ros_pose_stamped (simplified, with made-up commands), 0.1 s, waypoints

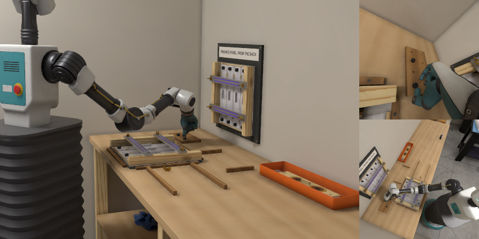R 626 -347 28, 0 0 -100, 94 35 0, 13, tips 17 27 106, 17 67 108, 6 43 74, -10 40 66, -22 39 60. Base. Camera -1290 -1387 509, 86 48 -18, 49 -87 1
pose: {position: {x: 0.6261, y: -0.3474, z: 0.0285}, orientation: {x: -0.572, y: -0.821, z: -0.002, w: 0.001}}
gripper: {position: 0.0130}
thumb: {thumb_x: 0.0172, thumb_y: 0.0268, thumb_z: 0.1064}
index: {index_x: 0.0173, index_y: 0.0666, index_z: 0.1075}
middle: {middle_x: 0.0061, middle_y: 0.0432, middle_z: 0.0739}
ring: {ring_x: -0.0097, ring_y: 0.0400, ring_z: 0.0660}
little: {little_x: -0.0216, little_y: 0.0393, little_z: 0.0596}
base: {forward: 0.0000, left: 0.0000, turn_left: 0.000}

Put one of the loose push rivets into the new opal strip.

pose: {position: {x: 0.6261, y: -0.3474, z: 0.0225}, orientation: {x: -0.572, y: -0.821, z: -0.002, w: 0.001}}
gripper: {position: 0.0133}
thumb: {thumb_x: 0.0172, thumb_y: 0.0269, thumb_z: 0.1065}
index: {index_x: 0.0167, index_y: 0.0666, index_z: 0.1075}
middle: {middle_x: 0.0061, middle_y: 0.0433, middle_z: 0.0735}
ring: {ring_x: -0.0097, ring_y: 0.0400, ring_z: 0.0661}
little: {little_x: -0.0223, little_y: 0.0384, little_z: 0.0597}
base: {forward: 0.0003, left: -0.0003, turn_left: 0.000}
